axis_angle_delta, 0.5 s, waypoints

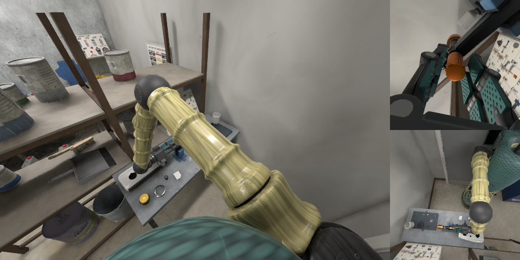R 724 -77 160, 47 -88 0, 79 41 -46, 33. Base. Head -19 42. Camera 130 -27 801, 70 -24 -67, -32 -95 0

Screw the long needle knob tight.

position: -0.1 0.0 -0.1; rotation: -0.46 0.89 -0.01 45.4; gripper: 0.0
base: 0.0 0.0 0.0
